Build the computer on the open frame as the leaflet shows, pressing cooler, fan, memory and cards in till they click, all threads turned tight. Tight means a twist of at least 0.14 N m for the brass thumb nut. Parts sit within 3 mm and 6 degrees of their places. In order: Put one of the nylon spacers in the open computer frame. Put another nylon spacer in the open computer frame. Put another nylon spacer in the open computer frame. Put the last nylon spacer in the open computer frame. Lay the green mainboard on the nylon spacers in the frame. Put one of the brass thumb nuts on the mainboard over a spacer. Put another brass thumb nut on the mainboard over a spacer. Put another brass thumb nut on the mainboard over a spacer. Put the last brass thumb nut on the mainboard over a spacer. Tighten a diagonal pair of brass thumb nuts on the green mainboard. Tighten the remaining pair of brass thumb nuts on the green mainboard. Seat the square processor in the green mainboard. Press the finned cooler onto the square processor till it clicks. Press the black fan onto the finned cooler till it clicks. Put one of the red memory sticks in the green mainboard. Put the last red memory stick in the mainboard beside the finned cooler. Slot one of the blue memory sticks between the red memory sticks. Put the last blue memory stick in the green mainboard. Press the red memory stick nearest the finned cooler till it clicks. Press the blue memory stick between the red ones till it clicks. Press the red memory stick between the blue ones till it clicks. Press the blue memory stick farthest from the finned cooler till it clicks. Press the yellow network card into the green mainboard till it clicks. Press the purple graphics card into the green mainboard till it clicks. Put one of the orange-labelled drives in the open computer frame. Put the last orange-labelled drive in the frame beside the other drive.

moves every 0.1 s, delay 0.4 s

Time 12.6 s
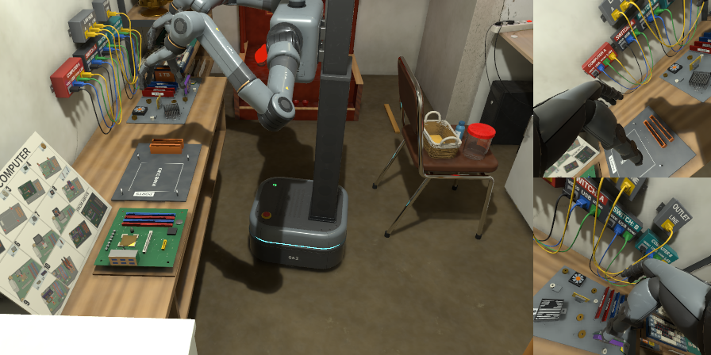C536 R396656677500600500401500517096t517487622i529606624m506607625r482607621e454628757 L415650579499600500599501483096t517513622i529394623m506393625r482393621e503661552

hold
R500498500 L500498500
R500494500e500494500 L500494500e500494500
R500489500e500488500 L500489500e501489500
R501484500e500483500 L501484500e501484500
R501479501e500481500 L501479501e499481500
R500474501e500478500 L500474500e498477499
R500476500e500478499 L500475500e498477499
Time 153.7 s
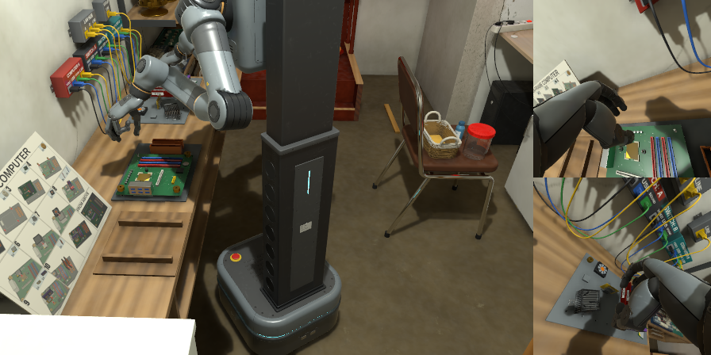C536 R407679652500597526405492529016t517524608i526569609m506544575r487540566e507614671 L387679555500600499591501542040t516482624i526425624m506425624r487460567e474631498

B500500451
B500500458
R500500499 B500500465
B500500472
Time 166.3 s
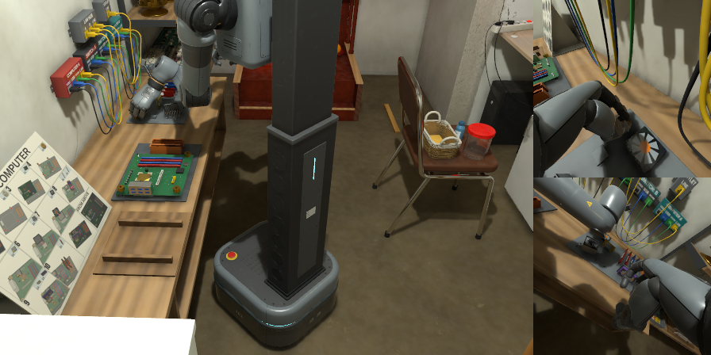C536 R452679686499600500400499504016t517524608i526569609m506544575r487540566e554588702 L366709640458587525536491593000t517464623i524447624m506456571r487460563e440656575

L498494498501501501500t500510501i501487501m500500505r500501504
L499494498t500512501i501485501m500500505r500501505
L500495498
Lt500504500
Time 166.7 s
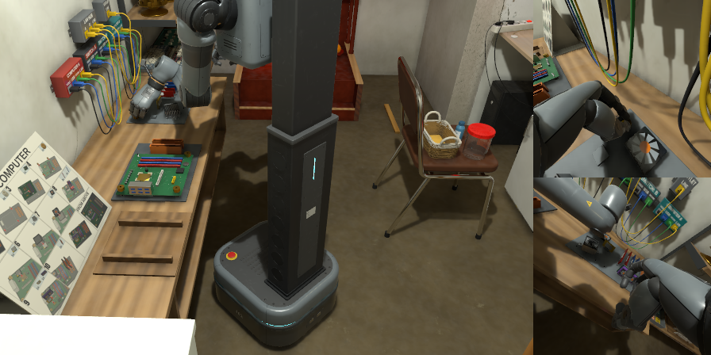C536 R452679686499600500400499504016t517524608i526569609m506544575r487540566e554588702 L367709640458587525536491593000t517463623i524447624m506456569r487459562e440656575

Lm500500501
hold
hold
hold
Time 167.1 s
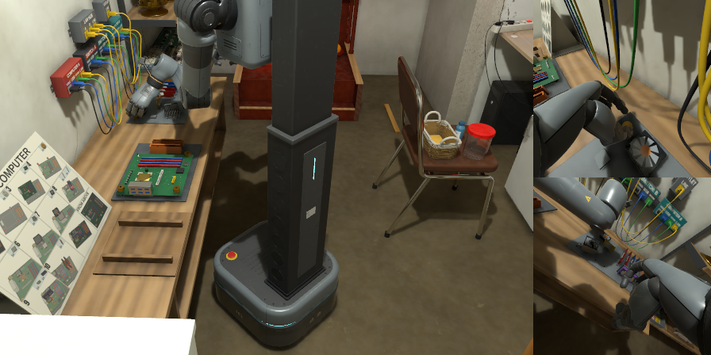C536 R452679686499600500400499504016t517524608i526569609m506544575r487540566e554588702 L366707639457587526537490592014t517475624i525432625m506456574r487460567e440656574

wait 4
L501502502t500502500i500498500
L502504504499500501500
L502508504t500502500e495498503
L502510503e493499501
L500509501e493499499
L500507500e494499499
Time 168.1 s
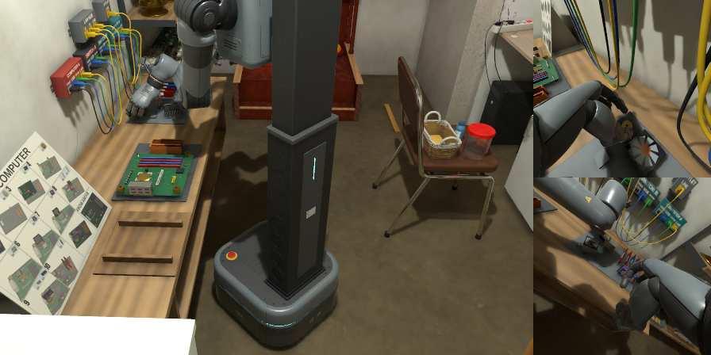C536 R452679686499600500400499504016t517524608i526569609m506544575r487540566e554588702 L366707640457587526537491592016t517476624i526431625m506456575r487460567e440656574

L500504499e496499499
Le499500500
L500500500
Lt500497500i499505499
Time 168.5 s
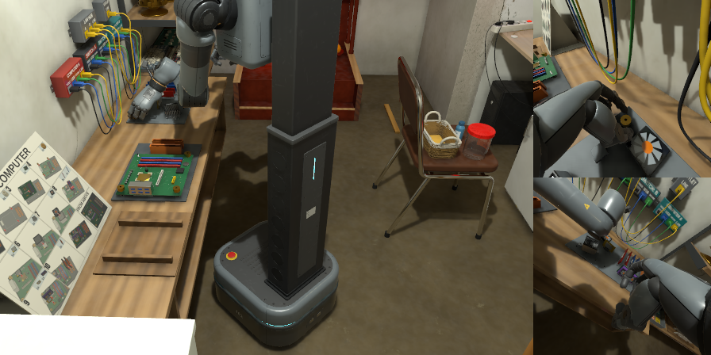C536 R452679686499600500400499504016t517524608i526569609m506544575r487540566e554588702 L367711641456586525537492592018t517477623i526430625m506456575r487460567e438656575

Lt500495500i499507499
Lt500495500
Lt500496500i500504500
Lt500496500i500503500
Lt500496500i500504500
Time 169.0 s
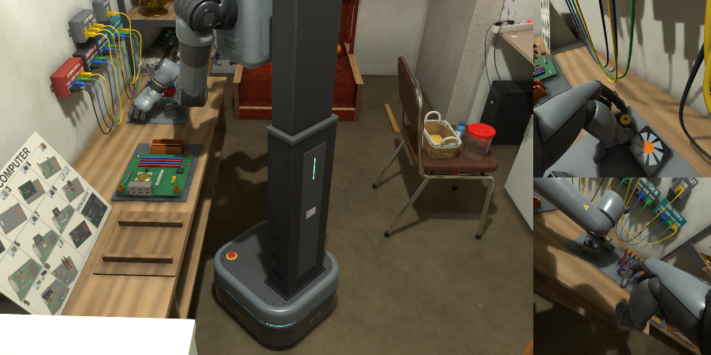C536 R452679686499600500400499504016t517524608i526569609m506544575r487540566e554588702 L367712641457586525537492592015t517476624i525432625m506456575r487460567e437655574

Lt500500499i500501500
Lt501497499i500504499m500500499r500500499
Lt501494498i500506498m500500497r500500497
hold
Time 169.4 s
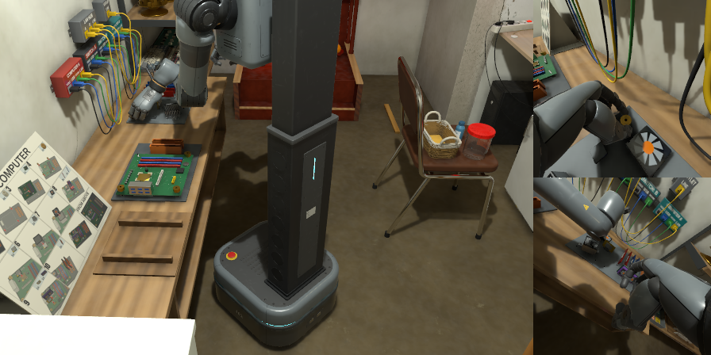C536 R452679686499600500400499504016t517524608i526569609m506544575r487540566e554588702 L367712641457587525537492592008t517471624i525437625m506456575r487460567e437655574

Lm500500497r500500497
Lm500500497r500500497
Lm500500497r500500497
L500499500m500500497r500500497
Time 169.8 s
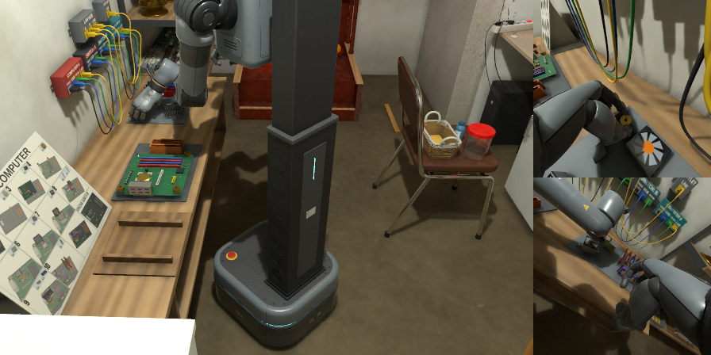C536 R452679686499600500400499504016t517524608i526569609m506544575r487540566e554588702 L367712641457587525537492592007t517471623i525439625m506456573r487460565e437655574

L500495500
L500489500m500500497r500499498
L501484497
L502482493
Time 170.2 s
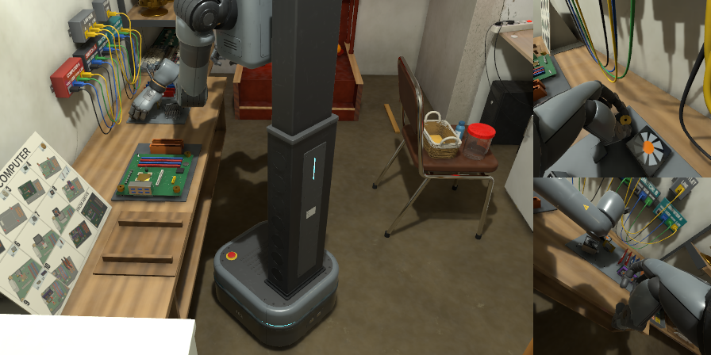C536 R452679686499600500400499504016t517524608i526569609m506544575r487540566e554588702 L367712641457587525537492592006t516470623i525439625m506456569r487460561e437655574

L505487482m500500498r500499499
L508493469
L510496459
L512496453e517507457
